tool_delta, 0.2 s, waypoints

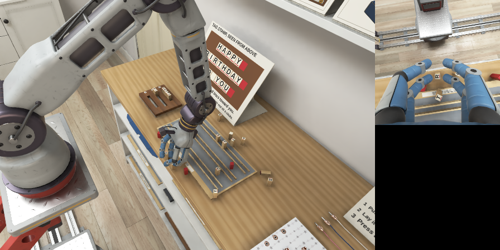R -54 767 584, -40 90 -18, -42 0 91, 21, tips 18 -19 147, 18 18 147, -18 19 147, -18 -19 146. Base. Camera 834, 1 72 70, 100 -1 0

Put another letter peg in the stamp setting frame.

R492500515500500500499t500501500i500499500m500499500r500500500
